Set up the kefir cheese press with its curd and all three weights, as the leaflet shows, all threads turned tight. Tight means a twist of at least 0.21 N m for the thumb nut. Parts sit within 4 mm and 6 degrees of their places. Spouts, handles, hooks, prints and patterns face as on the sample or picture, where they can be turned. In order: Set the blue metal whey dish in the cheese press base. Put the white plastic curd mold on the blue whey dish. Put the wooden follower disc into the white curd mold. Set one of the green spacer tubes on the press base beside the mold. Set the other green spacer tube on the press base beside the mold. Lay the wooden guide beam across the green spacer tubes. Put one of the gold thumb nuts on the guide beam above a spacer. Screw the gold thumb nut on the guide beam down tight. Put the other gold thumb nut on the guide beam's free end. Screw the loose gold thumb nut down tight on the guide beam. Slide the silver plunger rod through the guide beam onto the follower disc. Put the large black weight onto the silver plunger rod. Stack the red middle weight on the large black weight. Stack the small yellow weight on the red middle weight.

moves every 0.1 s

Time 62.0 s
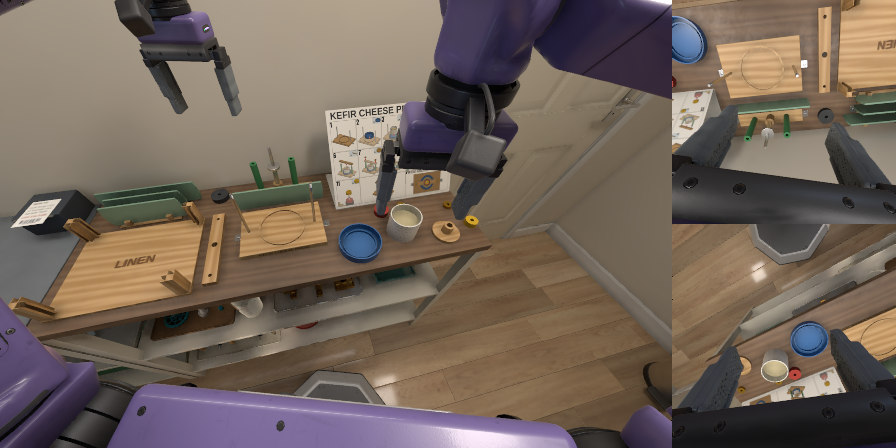C551 R526558307500600500400500507094e597520265 L438549359500600500400500507094e421513279

hold
R500497500 L500497500
R500490500e500491500 L500490500e500491500
R500481500e500482500 L500481500e500482500
R500475499e500475500 L500475499e500475500
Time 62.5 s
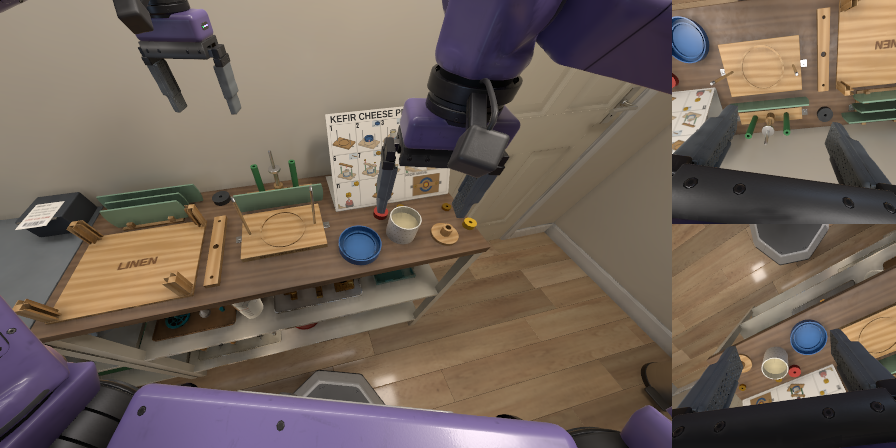C551 R526558307500600500400500507094e597521265 L438548359500600500400500507094e421514279

R500475499e500475500 L500475499e500475500
R500480499e501478500 L500480499e499478500
L500489500e499486500
hold
R500500501
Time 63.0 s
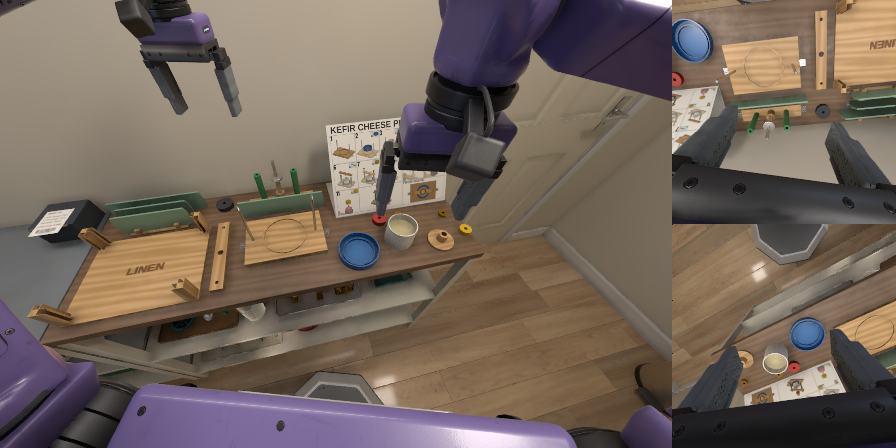C551 R526559306500600500400500507094e597520265 L438549359500600500400500507094e421513279

hold
hold
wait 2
R500500501
R500501504502501501500
R499502509504502501500
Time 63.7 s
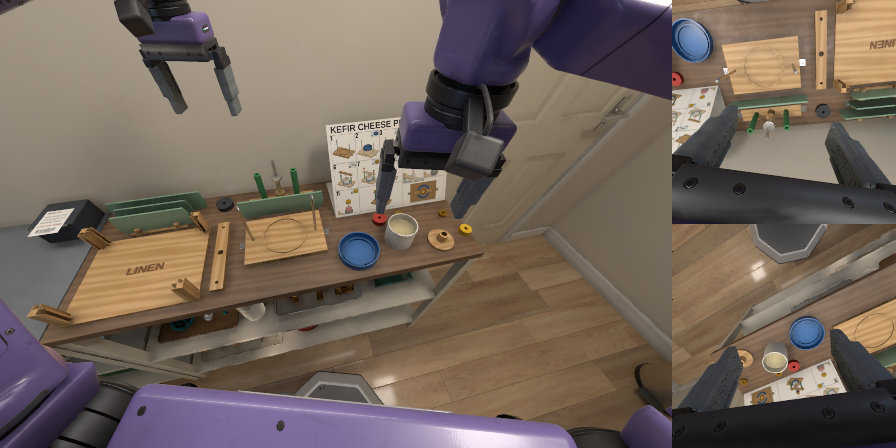C551 R526559307499600501400499508094e597520265 L438549359500600500400500507094e421513279

R498503513506503502500
R498503519508504503500
R497504524510505504500
R496504529513506505500e503503501
R494504533515507507500e504503500
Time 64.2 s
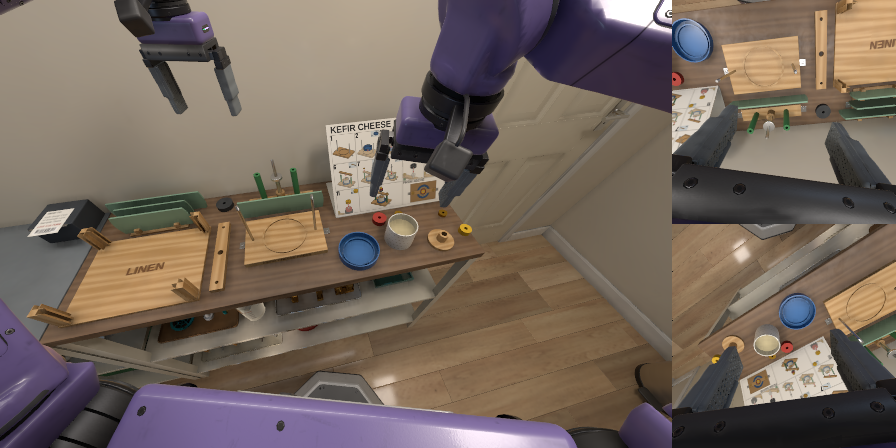C551 R524560317494599516401492514094e598522267 L438549359500600500400500507094e421513279

R492502536516507509500e505504500
R490500539517508511500e506505502
R488498541519508513500e506506503
R486495543520508516500e507507503
R484492543520507518500e508508503
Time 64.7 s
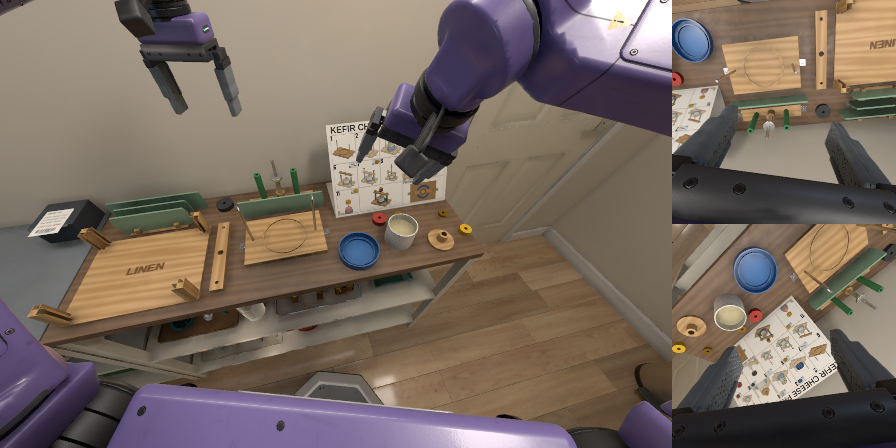C551 R520560334482590541406472521094e600524268 L438549359500600500400500507094e421513279

R482488541520506521500e508509503
R479485539519505524500e508509503
R476481535519503527500e509511503
R474477530518501529500e509511503
R472474522516498531500e509511502
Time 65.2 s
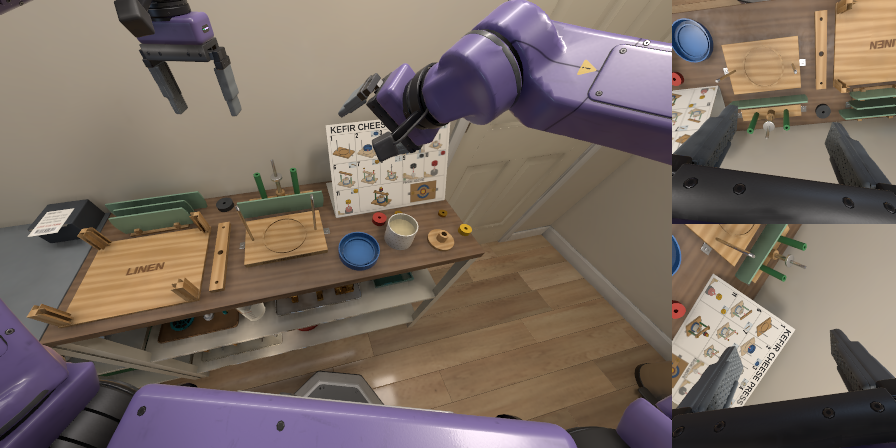C551 R508552352454559567429431512094e603528269 L438549359500600500400500507094e421513279

R472472515514495532500e509511502
R472468506512491534500e510511502
R475462498512487534500e510511501
R479455489513484533500e511510498
R483452479513480530500e511509496
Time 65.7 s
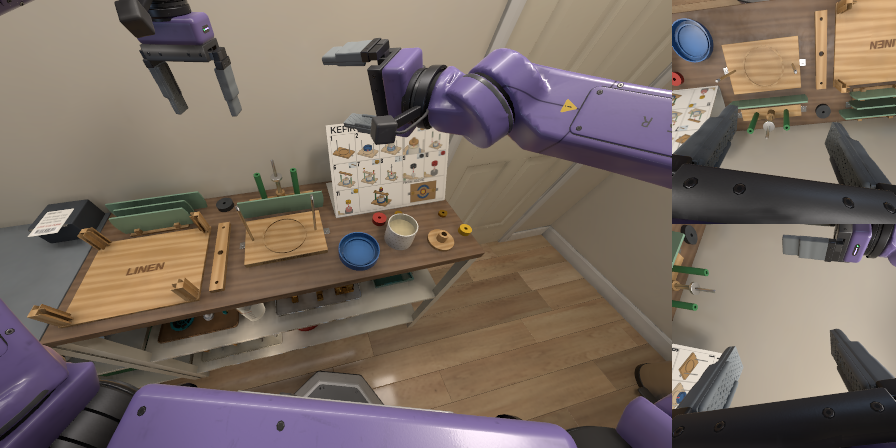C551 R497536353424514563472405488094e607532270 L438549359500600500400500507094e421513279

R487453467512476526500e511508494
R491456455511471521500e511507492
R495466445510467514500e510506490
R500481438508465505500e510505490
R505500436505465495500e509504489
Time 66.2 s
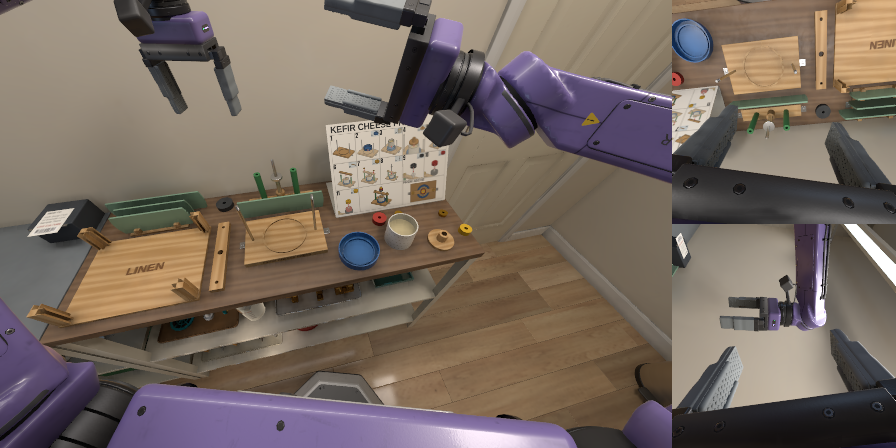C551 R495520331403487522506405470094e612535266 L438549359500600500400500507094e421513279

R510518437502466486500e509504490
R517536443499469477500e508504490
R525549451497473470500e507504491
R534558462496479464500e507504491
R543563473495486460500e506504492
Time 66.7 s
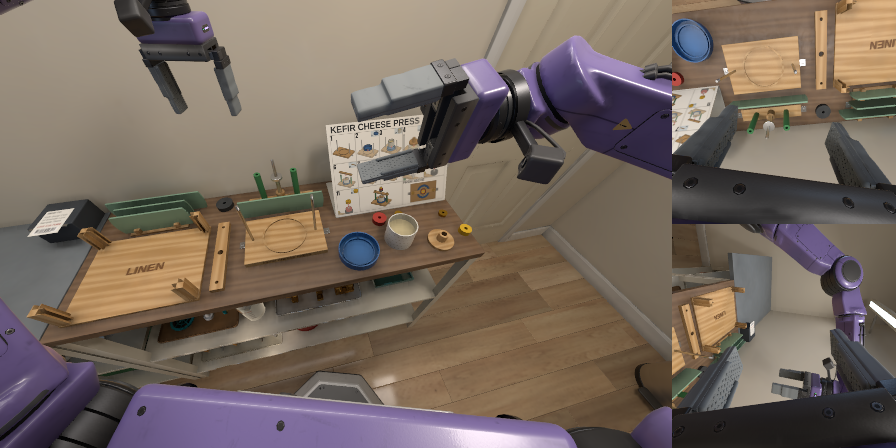C551 R505539308405525481481406471094e616537261 L438549359500600500400500507094e421513279

R550564484495492457500e506503492
R557563493496498456500e505503492
R562558501497503456500e504503493
R566551508499508457500e504503493
R567542513500511459500e504502494
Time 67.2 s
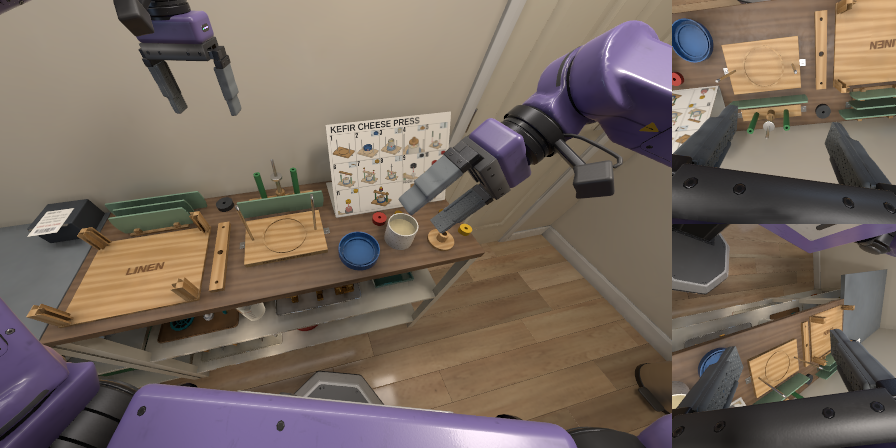C551 R531565307440577479427436477094e619539257 L438549359500600500400500507094e421513279

R567534515502513462500e504502494
R565526516503514466500e503502495
R561519516504515469500e503502495 L500500500
R555512516505514472500e502501496
R548507514505513476500e501501497
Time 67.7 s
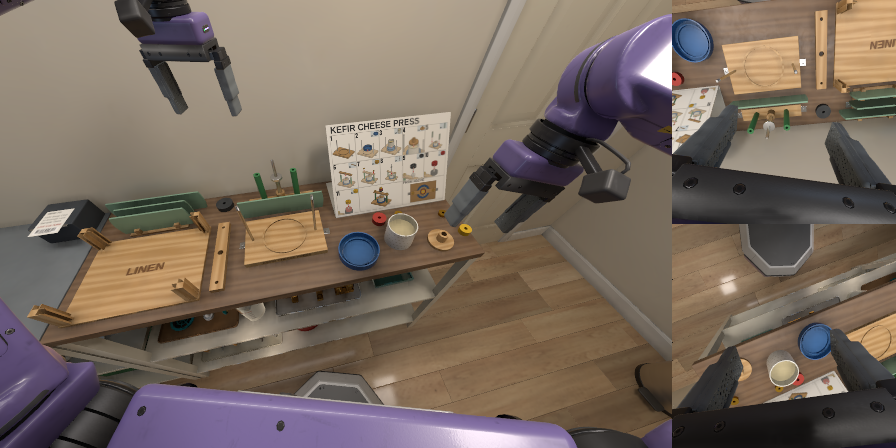C551 R558575314480598493402479495094e621541255 L438549359500600500400500507094e421513279

R541504512505512480500e501501497
R533502509504510484500e501500497
R525501507504507488500e501500498
R516500504503505492500e501501499
R509499502
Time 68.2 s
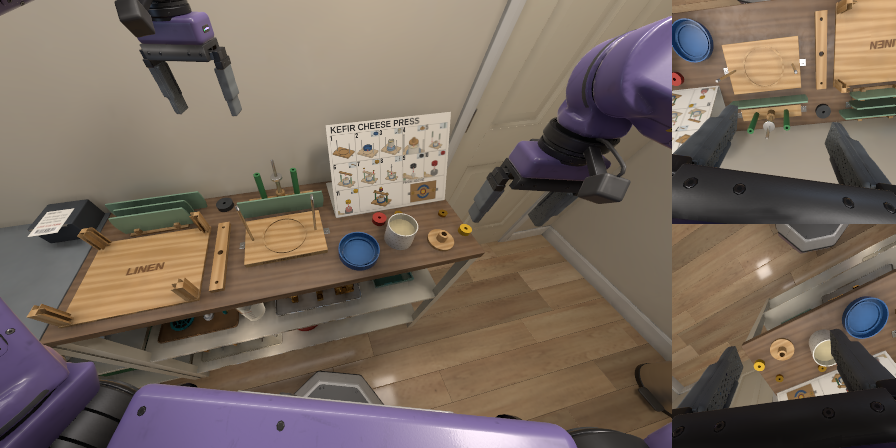C551 R571576318499600500400499507094e621542254 L438549359500600500400500507094e421513279

hold
hold
hold
B501500502
B505500511
B512500528
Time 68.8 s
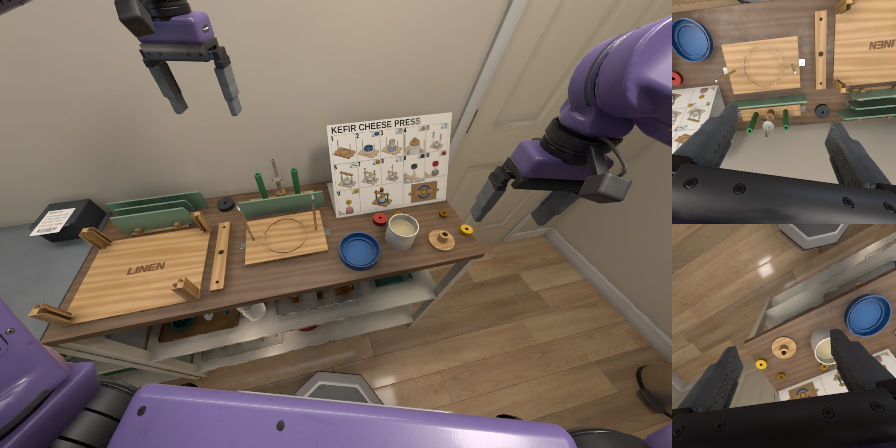C551 R571575318500600500400500507094e621542254 L438548359500600500400500507094e421513280

R498501502 L498501502 B519501546
B525501558
R496501505 B528502563
L498501501 B527502562
B523501554
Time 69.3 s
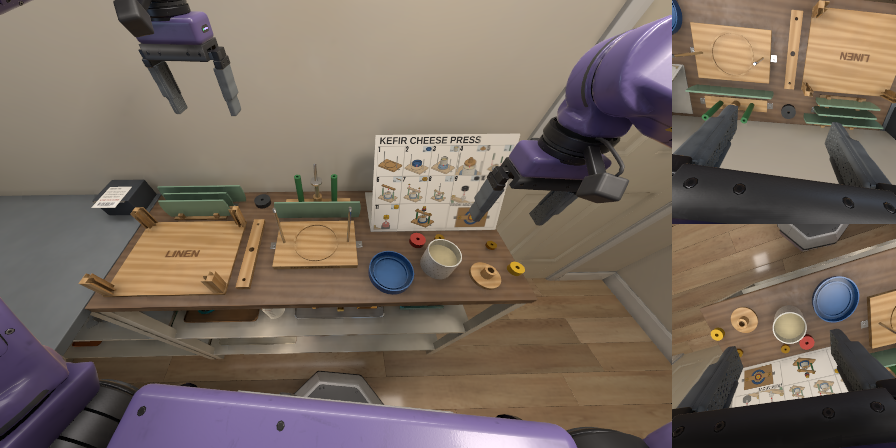C551 R571576318500600500400500507094e621541253 L438549359500600500400500507094e421513278

B517501538
R502499495 B510500522
hold
L503499498
R502499498
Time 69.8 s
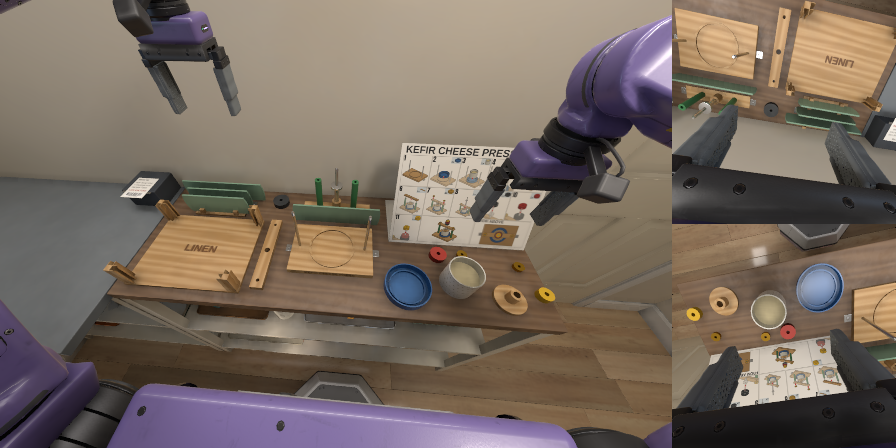C551 R571576318500600500400500507094e621542254 L438549359500600500400500507094e421513279

hold
hold
hold
hold
R500500499
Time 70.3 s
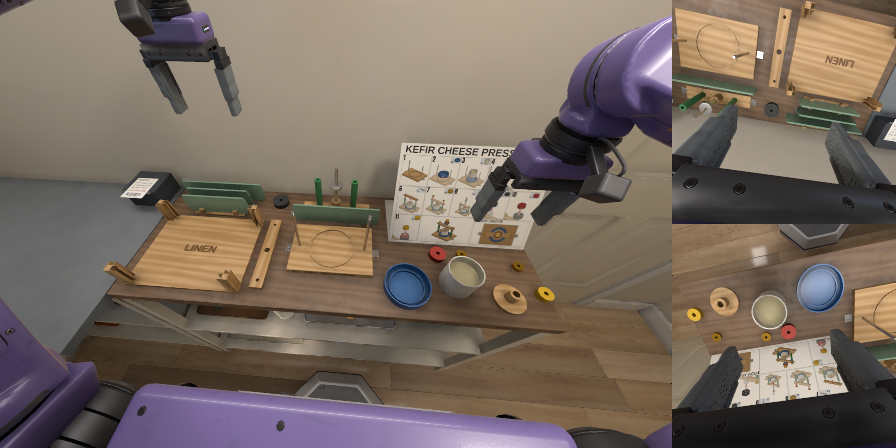C551 R571575318500600500400500507094e621542254 L438549359500600500400500507094e421513279

hold
hold
hold
R495506500500500500496 L496508502502500500496
R490514500500500500485 L492517503504500500485
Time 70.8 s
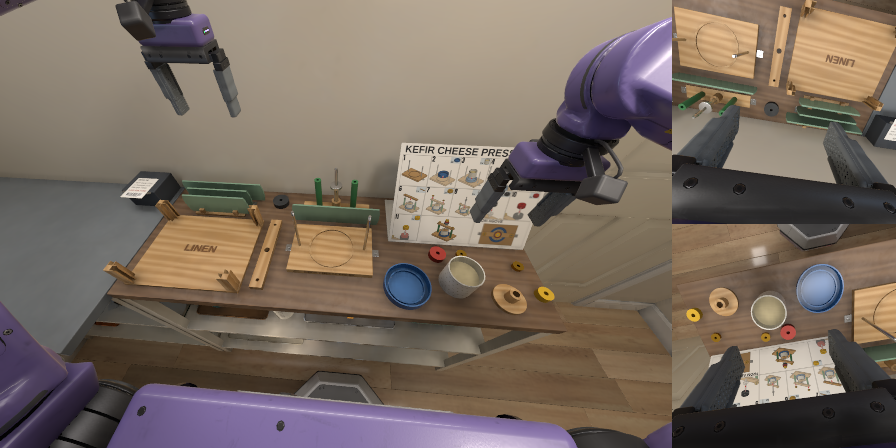C551 R570577318500600500400500507079e621542254 L437550359500600501400500507079e421513279

R481528501 L484533505508500499500
R473539502500500500488 L477546508511500499488
R466547502 L473555510514500499500
R464550502500500500488e494506523 L472558511515500499488e461509483
R464552501e492507527 L472558510516500499500
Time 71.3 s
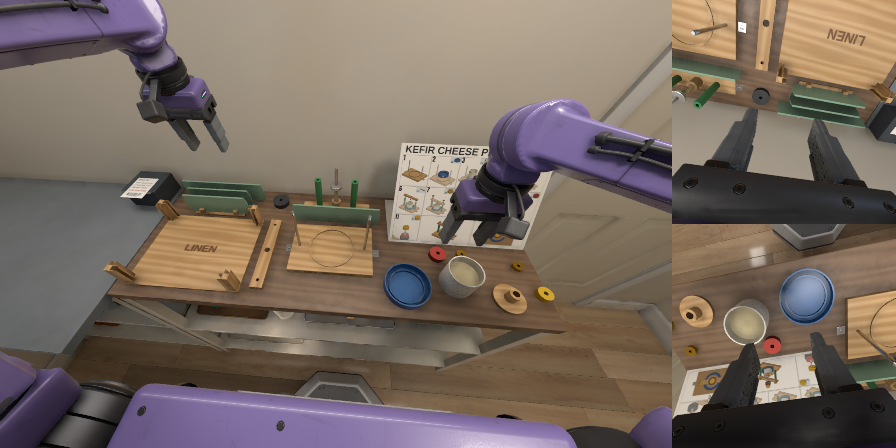C551 R558595319501600500400501507055e620543261 L427572363501598520400500507055e408514272

R464553501500500501488e489507529 L473558510515500498489
R464552501e486506531 L474557510515500499500
R464552502501500501489e483507533 L474555509514500499496
R464552502e480509535 L479543508512500499500
R465553502501500500490e477511536 L485530505508500499500
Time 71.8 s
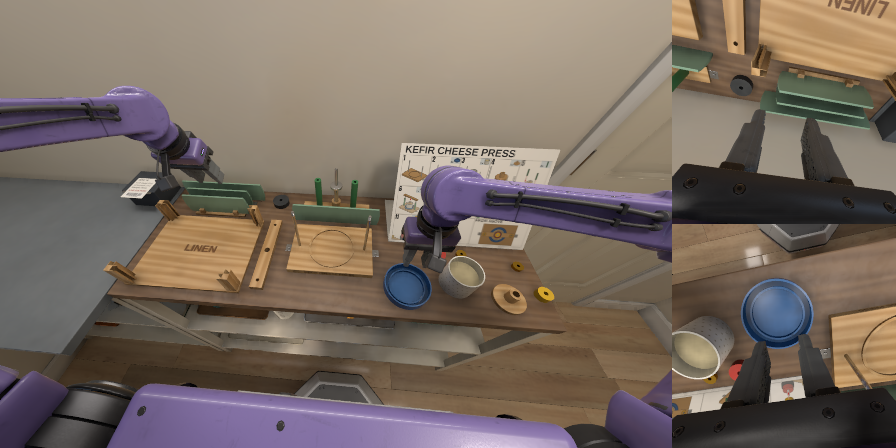C551 R541619319500600500400500507022e613546275 L416596367503592540400500507040e394521268

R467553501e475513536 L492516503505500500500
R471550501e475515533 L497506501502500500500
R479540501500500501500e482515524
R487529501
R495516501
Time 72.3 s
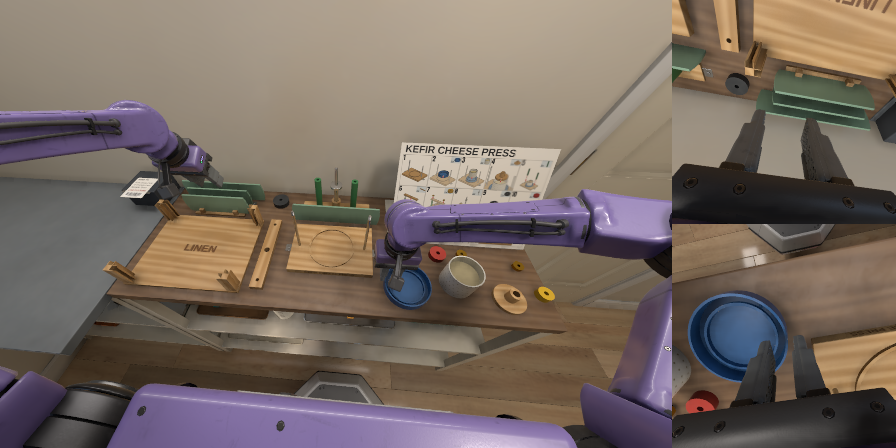C551 R531638320500600499400501507022e603551288 L415598368503591542400500507040e393522267

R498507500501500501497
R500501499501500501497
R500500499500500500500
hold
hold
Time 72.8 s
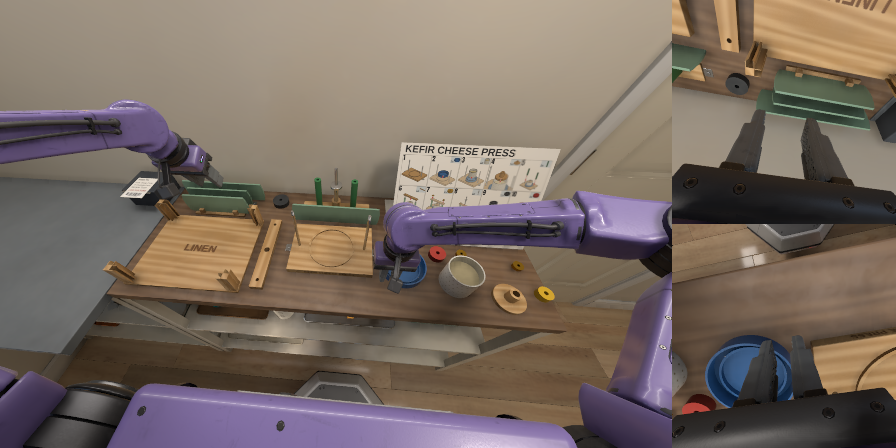C551 R531639320500600500400500507019e602552289 L415598368503591542400500507040e393522267

hold
R501495504500495500500
R501490509500490500500
R502486514500485500500
R502487517500482500500
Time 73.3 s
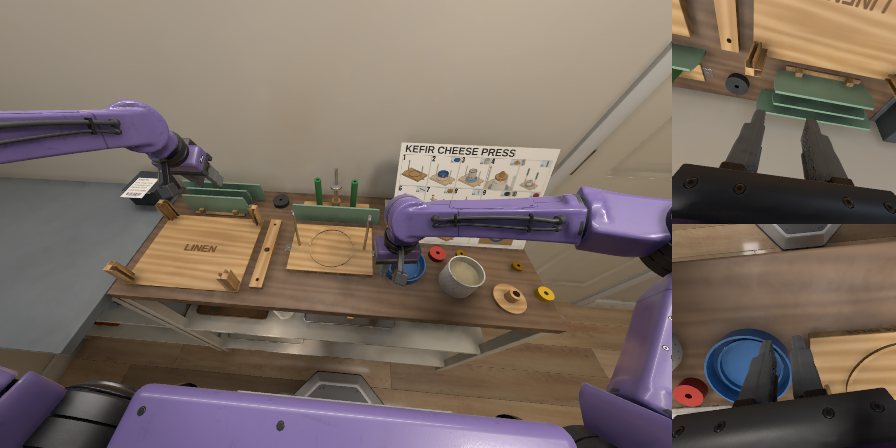C551 R531635323500600500400500494019e602552289 L415598368503591542400500507040e393522268

R502493519500480500500e500507503
R502501518500481500500e500512505
R501511513500486500500
R500516506
R500513502
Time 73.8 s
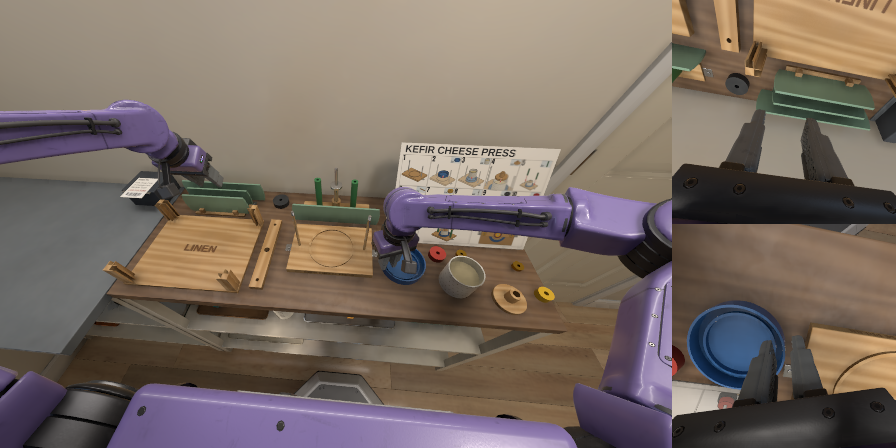C551 R531638329500600499404500472019e602556291 L415598368503591542400500507040e392522267

hold
hold
hold
R501492500
R505483501500501500500
R519473503500506500500
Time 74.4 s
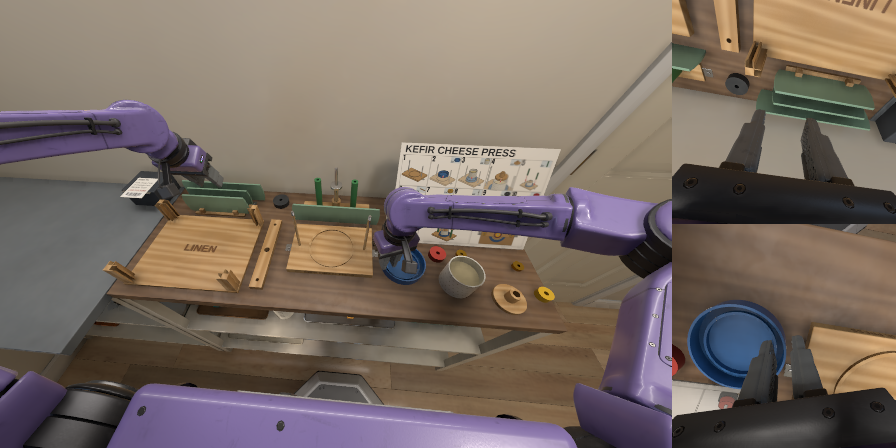C551 R532636329500600500404500473019e602555290 L415598368503591542400500507040e393522267

R535470506500511500500e524491476
R550478509500517500500e530497471
R558492511500519500500e531505470
R557511511500519500500
R550523510500517500500
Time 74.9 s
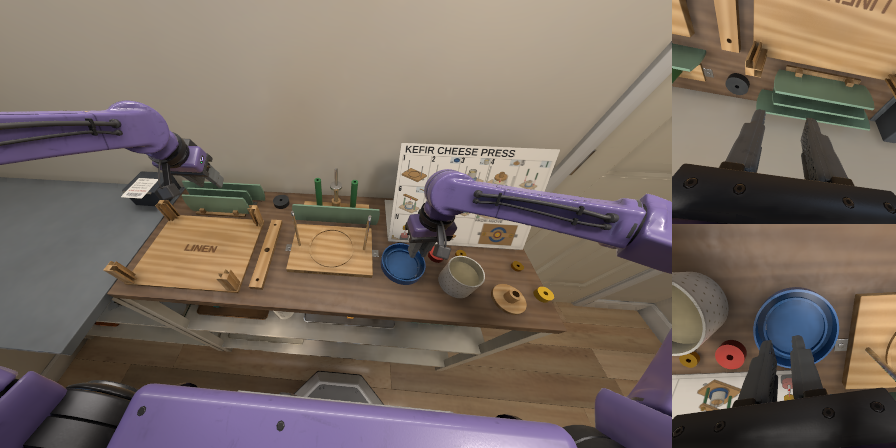C551 R553630333499600500400500496019e614555279 L414598368503591542400500507040e392522268

R532528507500511500500
R516525503
R505516500500502499500
R501507500
hold
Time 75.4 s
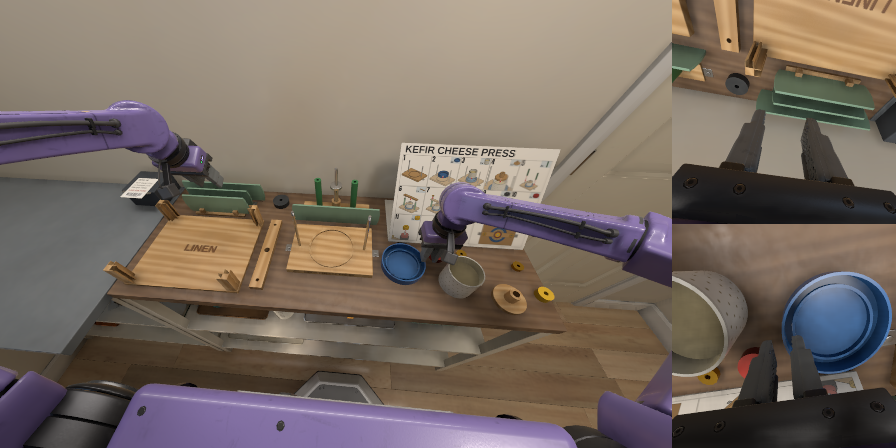C551 R562639335500600500400500507019e617559277 L415598368503591542400500507040e393522267

hold
hold
R500505500
R500511500
R500519500e500511504
R500523500
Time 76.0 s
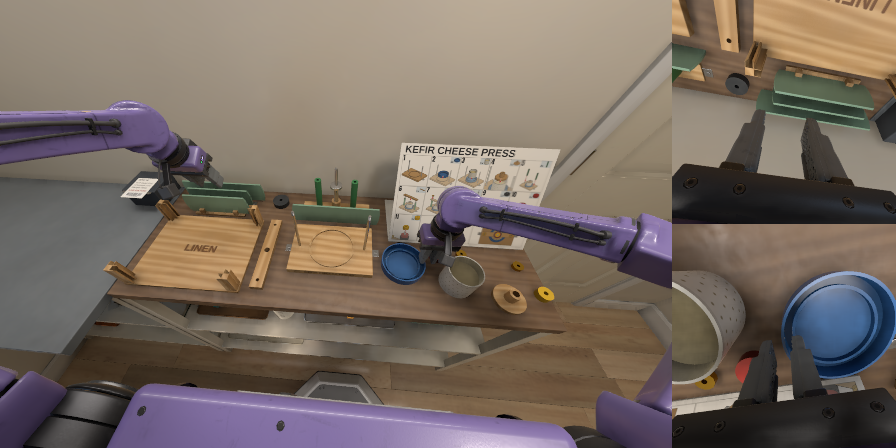C551 R562642335500600500400500507019e616560278 L415598368503591542400500507040e393522268

R500520501
R500514501
R499507500
hold
hold
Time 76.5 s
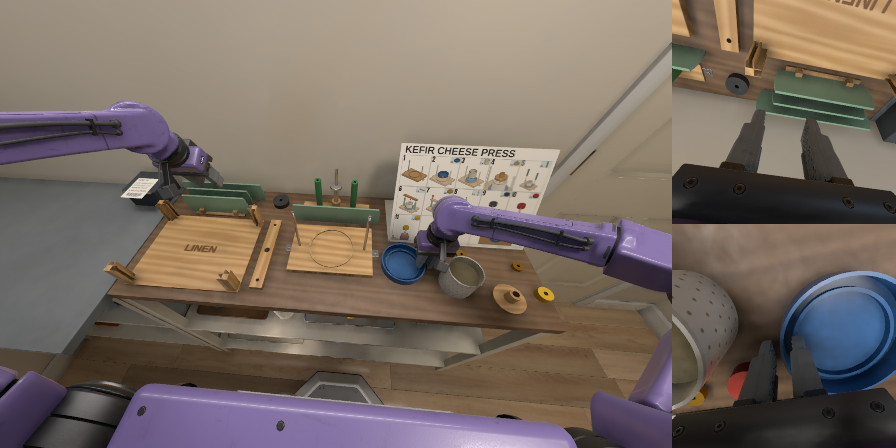C551 R561648335500600500400500507019e616563279 L415599368503591542400500507040e393522268

hold
R501500500500500500481
hold
hold
hold
R500496500
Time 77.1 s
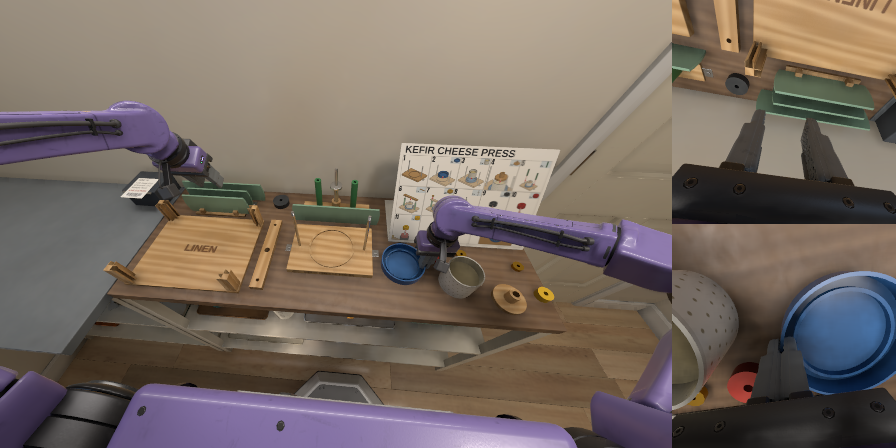C551 R561648335500600500400500507004e616563279 L415599368503591542400500507040e393522268

R500489500
R499475500
R498458500
R497445499e502482490
R496439499500502500500
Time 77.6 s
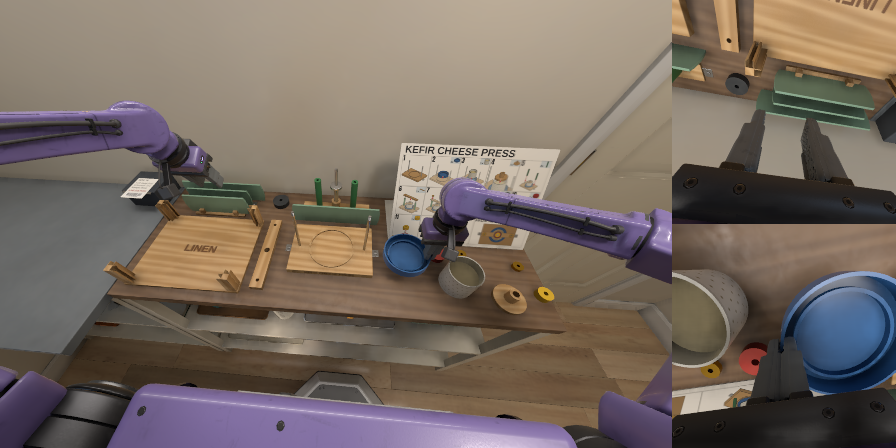C551 R561633335500600500400500507004e617557277 L415599368503591542400500507040e393522268

R493437500500503500500
R489437501500505500500
R484438501500507501500e489473498
R479440501500509501500e485472501
R472444500500512500500e479470505
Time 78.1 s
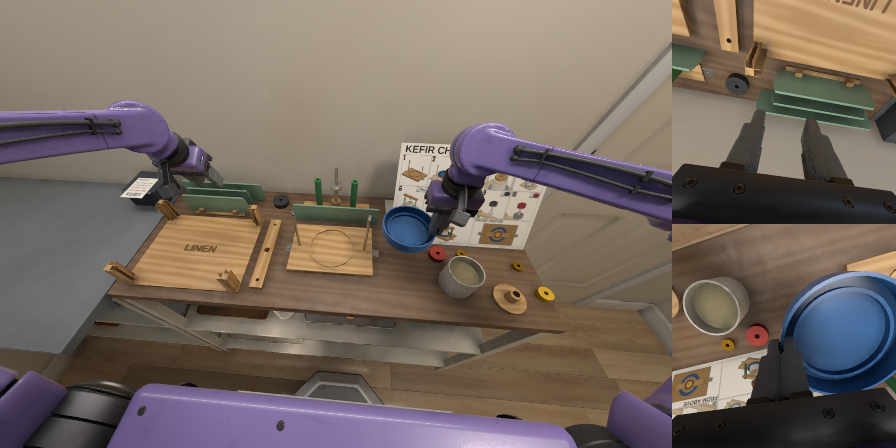C551 R555605335500600500401500517004e613546274 L415598368503591542400500507040e393522267

R464449501500515500500e472467508
R456460501500518500500e467469511
R452472501500520501500
R450484501500521501500
R450493501500521501500
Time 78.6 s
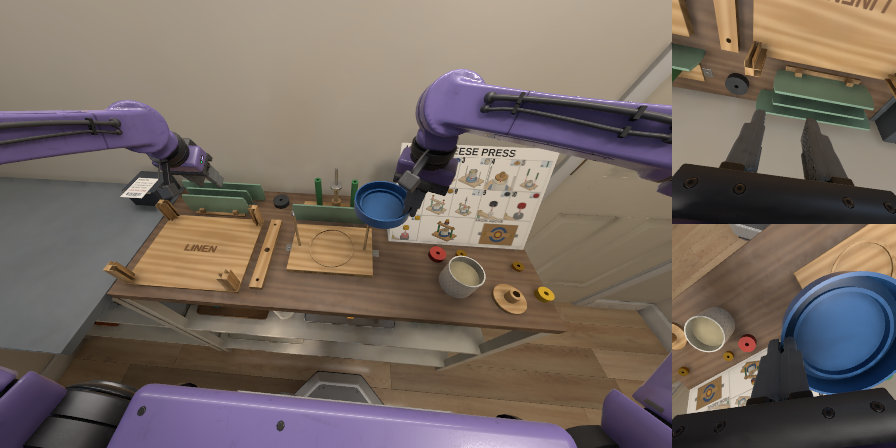C551 R535591336501600500411501545004e598532279 L415598368503591542400500507040e393522267

R450502501500521501500e462486516
R450511501500521501500e462491517
R451521502501521501500e462497518
R453532502501520501500e462501518
R459542501501517501500e465507519
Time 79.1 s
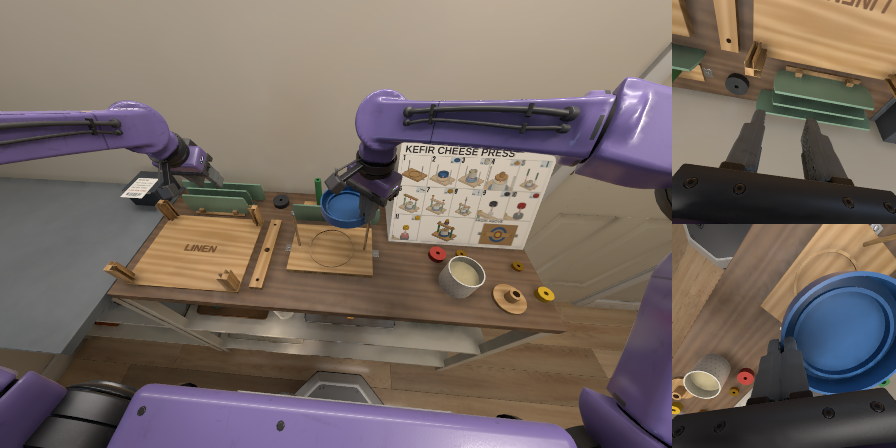C551 R512599336501600500430501571004e580527286 L415598368503591542400500507040e393522267

R466551501500514501500e470512520
R476557501500510501500e476516520
R483560501501507501500e481520519
R490559500501505501500e486521517
R495553500e490521515
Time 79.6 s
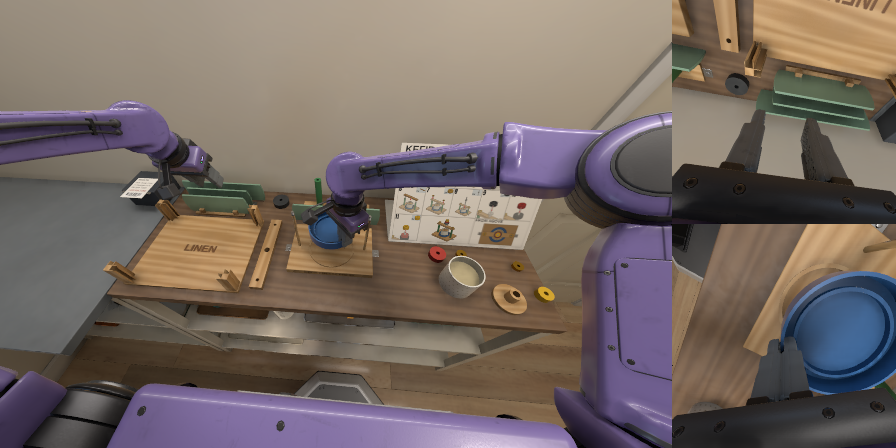C551 R503624336500600499441501581004e568535295 L415598368503591542400500507040e393522267

R499542500e494518512
R500530500e497513508
R501519499e498509505
R500510499e499505503
R500505500
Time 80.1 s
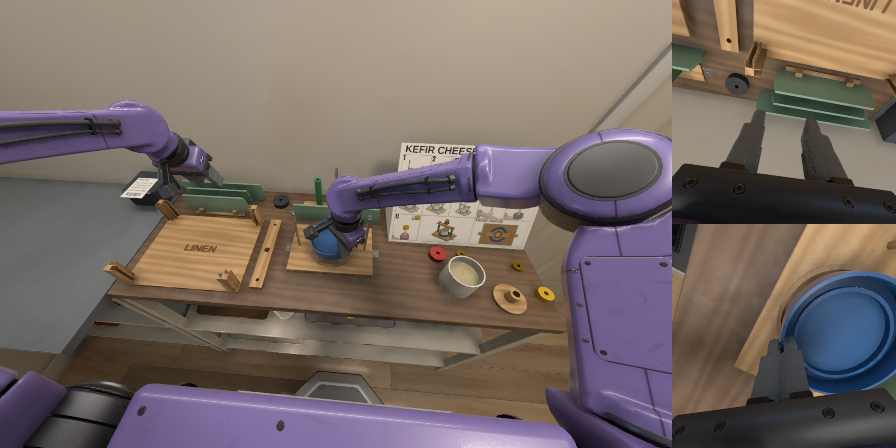C551 R502635336500600500441500581004e566540299 L415598368503591542400500507040e393522267

R500502500
hold
hold
hold
R500504500
R500510501
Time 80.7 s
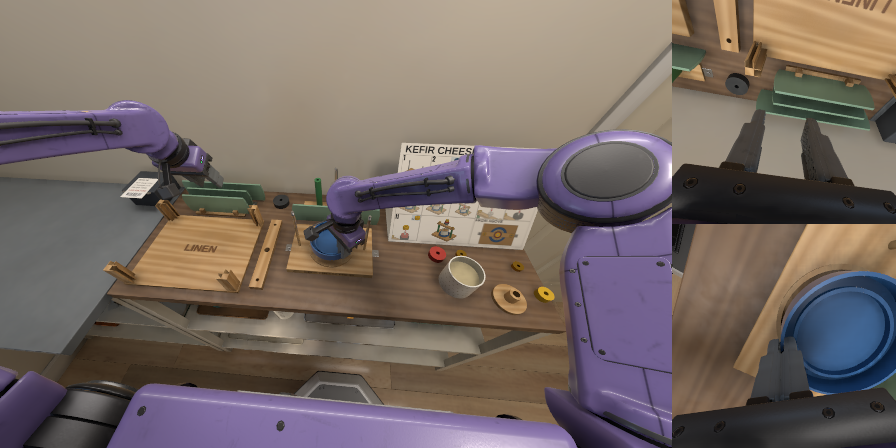C551 R502636336500600500441500581004e566541299 L415598368503591542400500507040e393522268

R500514501
R500514500
R500512499
R500510499
R501507500
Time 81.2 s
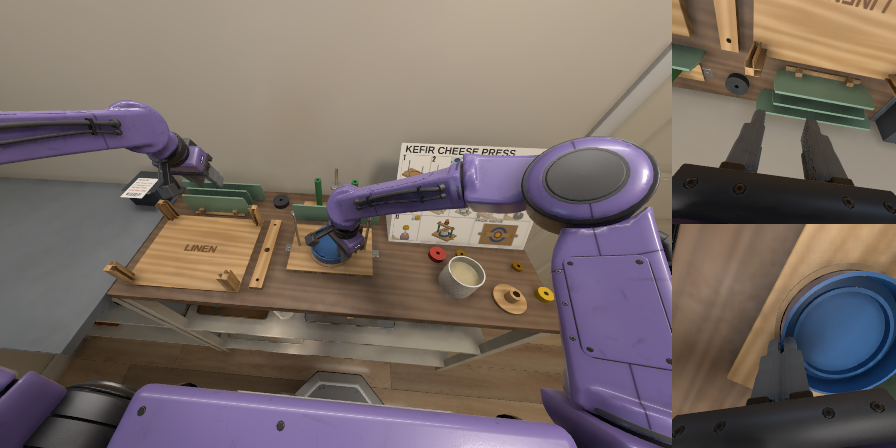C551 R502642336500600500441500581004e564543300 L415598368503591542400500507040e393522267

hold
hold
hold
R500500500500500500516
hold
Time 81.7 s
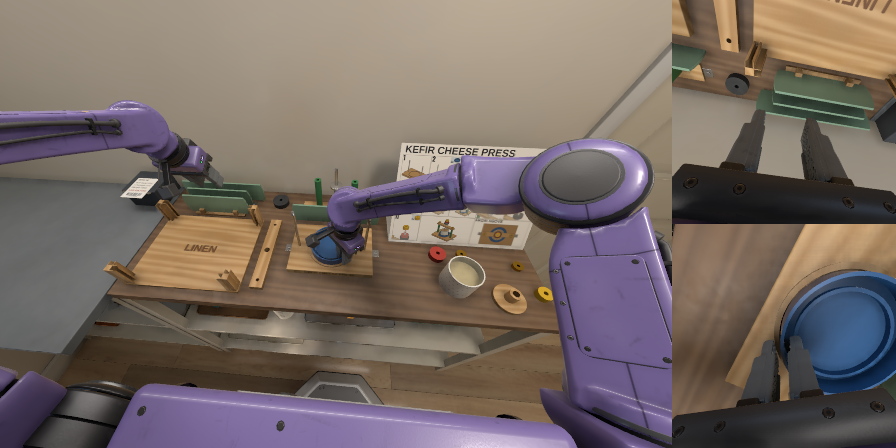C551 R503643337500600500441500581020e564544301 L415598368503591542400500507040e393522268

hold
hold
R500499499
R500492499
R501483499500500500503e506494497
R506469499500498500500e514487492
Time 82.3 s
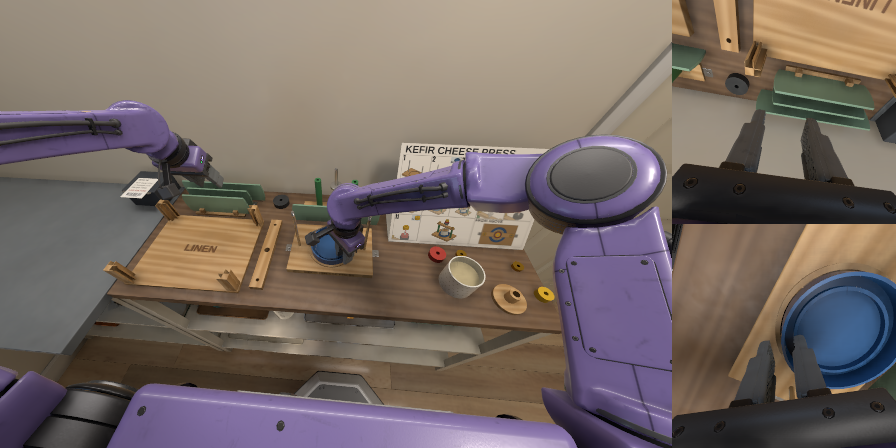C551 R503640336500600500441500580023e565543300 L415599368503591542400500507040e393522267

R514459498500495500509e522482487
R529458495500491500500e533480482
R542464491499487500510e544484479
R552474489499484500500e551490477
R557482489499482500510e554497476
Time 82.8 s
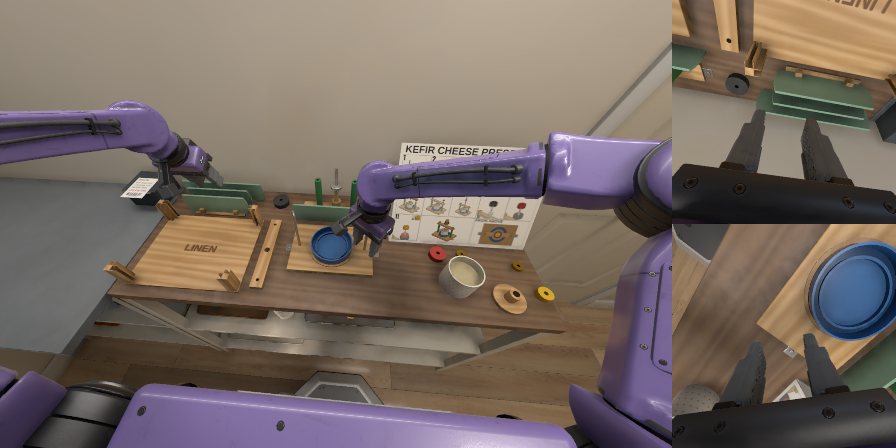C551 R519624334499600500428499569051e581535292 L415598368503591542400500507040e393522268

R560490489500481499500e555504474
R561494488500481499510e554509472
R561498488500481499500e552513469
R561500488499481499511e550516466
R561501488499480499500e546520464
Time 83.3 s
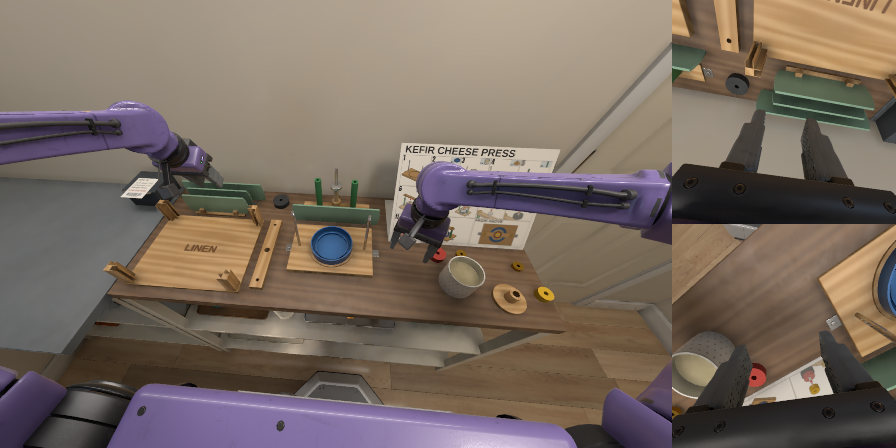C551 R546621329499600501410499545072e605539279 L415598368503591542400500507040e393522268

R562502488499480499510e544523461
R561503488500481499500e541526459 L500500500
R561504488500481499509e536529459
R559506488499481499500
R555508489499483499500
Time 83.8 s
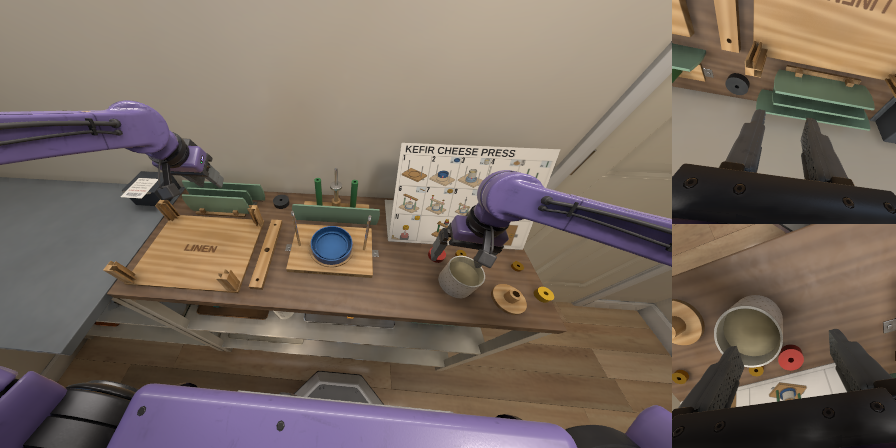C551 R573623324499600501401499516091e623552261 L414598368503591542400500507040e392522268

R541511492499487499500
R526512495500492499500
R512509497
hold
hold
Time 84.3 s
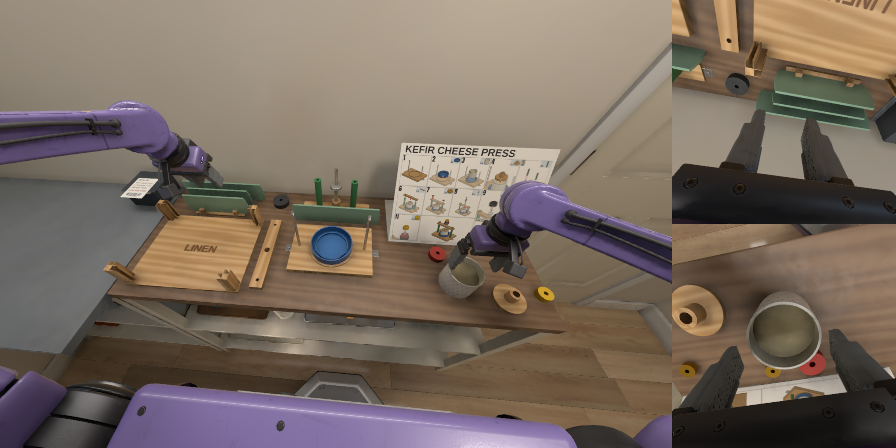C551 R582626322500600500400500507091e628559253 L415599368503591542400500507040e393522268

hold
hold
R500507500
R500515501
R500525500
R501530500
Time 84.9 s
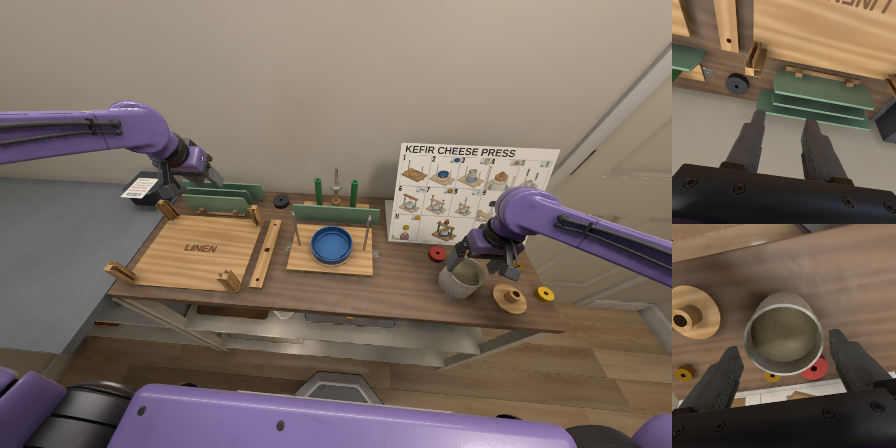C551 R582631322500600500400500507091e628559254 L415598368503591542400500507040e393522268

R500527500
R500519500
R500510500
hold
hold
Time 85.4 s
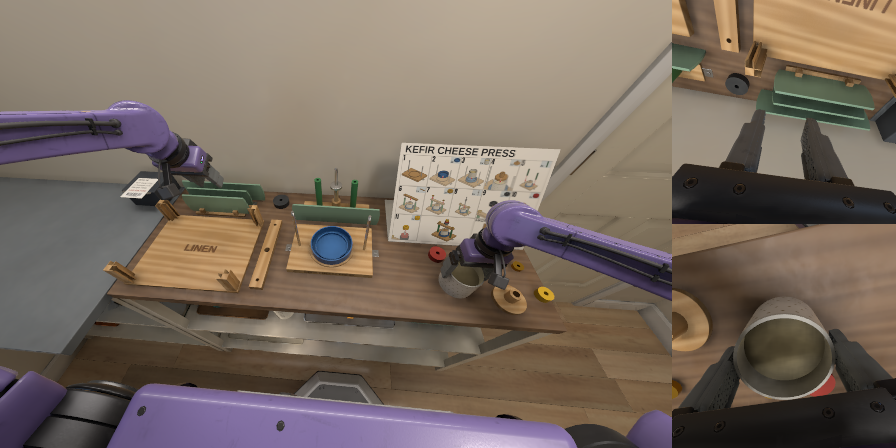C551 R582639322500600500400500507091e628560256 L415598368503591542400500507040e393522268

hold
R500500500500500500493
hold
hold
hold
R500495500
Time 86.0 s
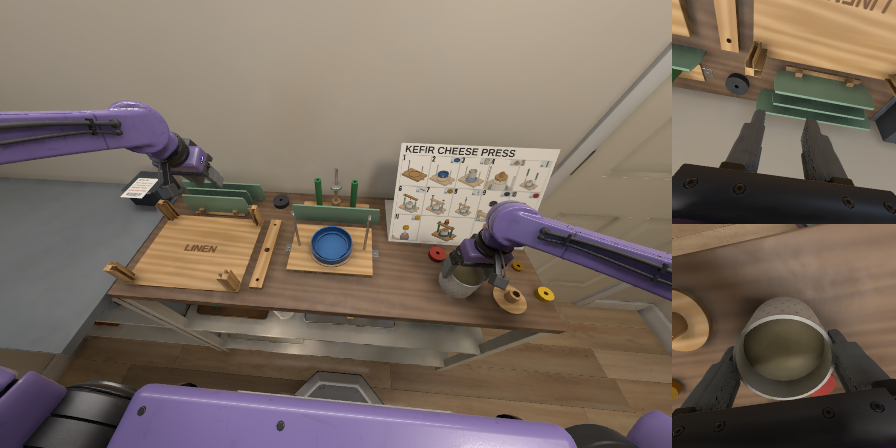C551 R582639322500600500400500507089e628560256 L415598368503591542400500507040e393522268

R500488500500500500494e501501497
R498474500e501498495
R494459501e499491496
R486447504e495481502
R476443507e489473511
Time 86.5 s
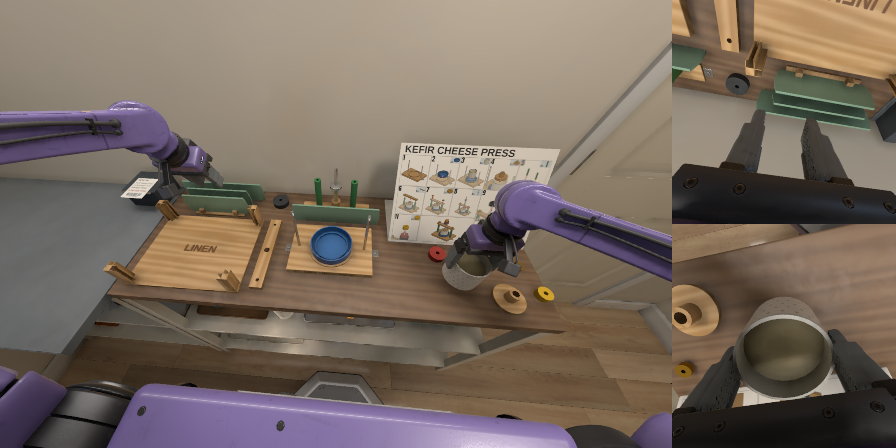C551 R579624323500600500400500507089e627558255 L414598368503591542400500507040e392522268

R467446510
R460452513
R454458515
R450463515
R447467516e465470530
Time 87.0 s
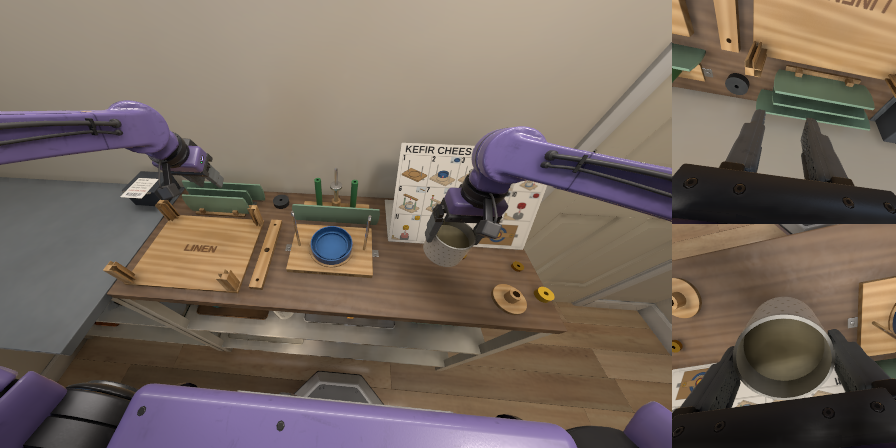C551 R560604329501600500400501507089e616541265 L414598368503591542400500507040e393522267

R445471516
R444475517
R443476518
R443477518e455483528
R442478517e454488526
